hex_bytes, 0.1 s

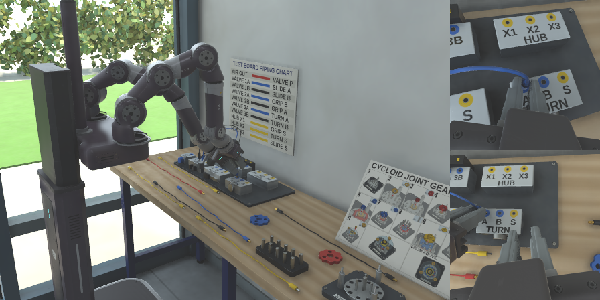R 65 615 1673, 45 76 47, 73 -1 -69, 19. L 47 692 1807, 67 73 15, 22 0 -97, 12. Base. Camera 1517, 0 31 95, 100 -1 0

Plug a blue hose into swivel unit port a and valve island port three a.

800800800800800800CD47F37FE80C800800800FF3800800800
